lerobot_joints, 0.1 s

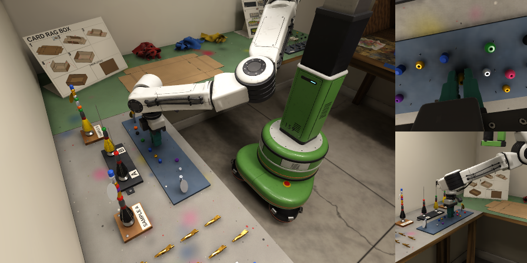R joints -42 67 101 83 -68 -77 -46, 808 -48 848, 0 0 -100, 0 -100 0, 12. Torso joints 508. Base. Camera 1029 573 1447, -42 -63 -65, -84 55 0
{"j1.pos": -42.1, "j2.pos": 67.3, "j3.pos": 100.9, "j4.pos": 83.3, "j5.pos": -67.9, "j6.pos": -77.4, "j7.pos": -45.6, "grip.pos": 13, "t1.pos": 507.7, "forward.pos": 0.0, "left.pos": 0.0, "turn_left.pos": 0.0}

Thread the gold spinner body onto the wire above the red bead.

{"j1.pos": -42.5, "j2.pos": 68.9, "j3.pos": 100.0, "j4.pos": 85.0, "j5.pos": -69.3, "j6.pos": -78.9, "j7.pos": -46.2, "grip.pos": 0, "t1.pos": 507.9, "forward.pos": -0.1, "left.pos": 0.1, "turn_left.pos": 0.0}
